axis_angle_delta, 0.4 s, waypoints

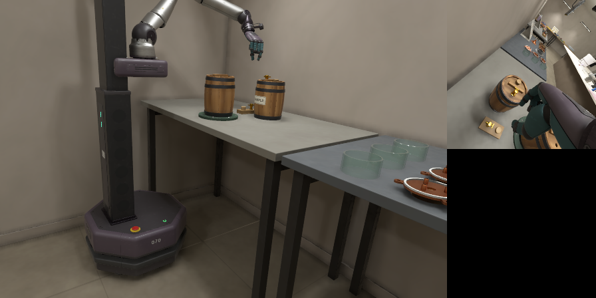R 595 -206 1097, 0 0 -100, -8 -100 0, 20, tips 15 22 124, 15 71 126, 6 44 74, -10 40 66, -22 39 59. Base. Camera -486 -1409 1073, 57 76 -29, 81 -58 6

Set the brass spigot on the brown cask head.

position: 0.0 0.1 -16.1; rotation: 0.67 0.17 -0.73 0.5; gripper: 2.1; thumb: 0.0 0.0 0.0; index: 0.0 0.0 0.0; middle: 0.0 0.0 -0.1; ring: 0.0 0.0 0.0; little: 0.1 0.0 -0.1
base: 0.0 0.0 0.0
